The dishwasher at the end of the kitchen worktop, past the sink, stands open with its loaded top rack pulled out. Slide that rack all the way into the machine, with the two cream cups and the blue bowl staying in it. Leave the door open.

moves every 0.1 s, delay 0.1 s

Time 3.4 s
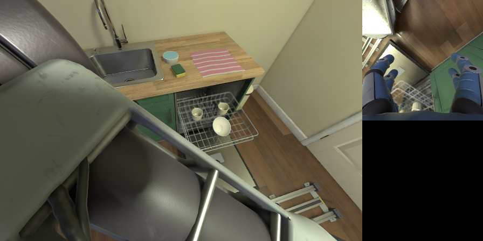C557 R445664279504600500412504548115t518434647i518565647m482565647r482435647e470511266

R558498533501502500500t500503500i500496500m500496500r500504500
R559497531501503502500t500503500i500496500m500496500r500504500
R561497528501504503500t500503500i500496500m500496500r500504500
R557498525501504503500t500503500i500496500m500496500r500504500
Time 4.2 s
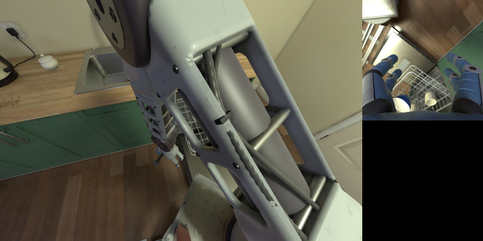C557 R483663298498600502416497554098t518442647i518556647m482556647r482444647e493506288

R510499504500501500500t500503500i500496500m500496500r500504500
R510499504501501501500t500504500i500496500m500496500r500504500
R510500504501502501500t500504500i500496500m500496500r500504500
R509500504t500504500i500496500m500496500r500504500
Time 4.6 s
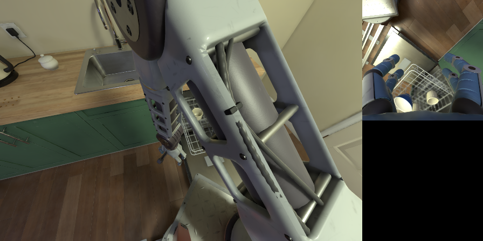C557 R487663299497600502417496556089t518446647i518551647m482551647r482449647e496506290

R510500504501501501500t500503500i500496500m500496500r500504500
R510500503501501501500t500503500i500496500m500496500r500504500
R510500503501501501500t500504500i500496500m500496500r500504500
R510500504500501501500t500504500i500496500m500496500r500504500
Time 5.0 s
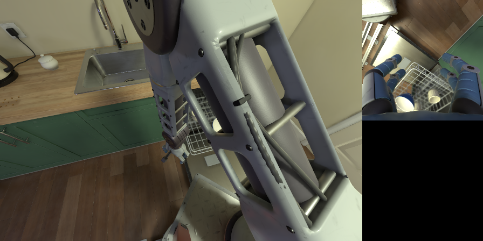C557 R491663301496600503418495557081t518450647i518547647m482547647r482453647e499506292

R522502507501504502500t500504500i500496500m500496500r500504500
R542505512502507505500t500503500i500495500m500495500r500505500
R559509515504510507500t500503500i500495500m500495500r500505500
R564512514505512509500t500504500i500495500m500495500r500505500
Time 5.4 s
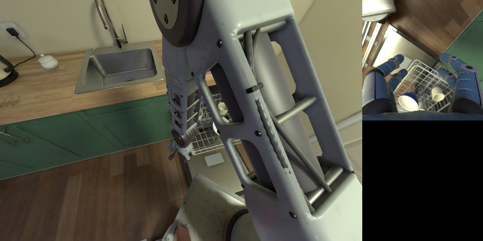C557 R504664304491599506423490563072t518455647i518542647m482542647r482458647e513508301

R563516512506514509500t500504500i500495500m500495500r500505500
R563520510507515509500t500504500i500495500m500495500r500505500
R561526508508516509500t500505500i500495500m500495500r500505500
R559532506510516509500t500505500i500495500m500495500r500505500
